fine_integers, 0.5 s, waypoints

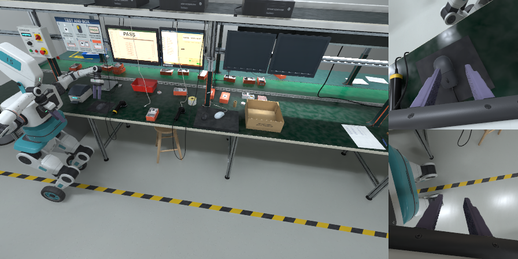R 270 -80 954, 11 22 -97, 94 -34 3, 48. L 257 413 841, -2 -49 -87, -91 36 -18, 56. Base. Camera 1322 -1101 1838, -7 76 -64, 99 11 3
26985,-8031,95388,-24583,-17260,-3307,4790,25694,41314,84107,15115,-23340,5973,5557,0,0,0

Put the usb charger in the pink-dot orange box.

26985,-8048,95372,-24594,-17265,-3297,4790,24710,60422,81905,19272,-23143,5452,5557,3,4,0
